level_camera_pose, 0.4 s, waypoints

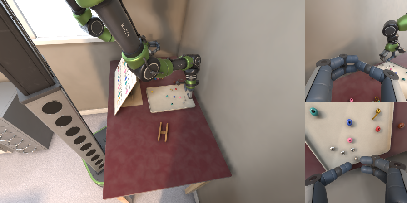R 251 680 645, 11 97 23, -3 -22 97, 18, tips 0 -18 129, 12 17 131, -12 17 130. L 64 522 916, 97 -5 -25, -24 19 -95, 0, tips 0 5 129, 12 -4 130, -12 -4 130. Base. Camera 732, 2 77 64, 100 -2 0
R563670411511597523497478597018t500500500i500500500m500500500 L516630479597495475476519405000t500500500i500500500m500500500 B500500500

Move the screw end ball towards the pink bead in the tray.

R566671413500600500446500584018t500501500 Lt500499499i500501499m500501499
